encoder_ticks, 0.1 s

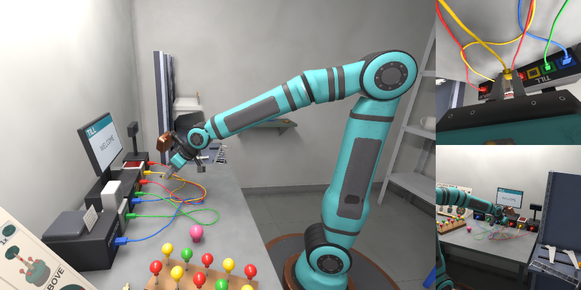R joints 42 -7 126 0 23 0, 513 -411 837, 46 -41 -79, 67 74 0, 16. Camera 703 370 1249, -43 -83 -34, -89 45 3
2529,1964,3480,2048,2315,2047,16

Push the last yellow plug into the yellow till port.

2532,1996,3457,2298,2332,1693,0
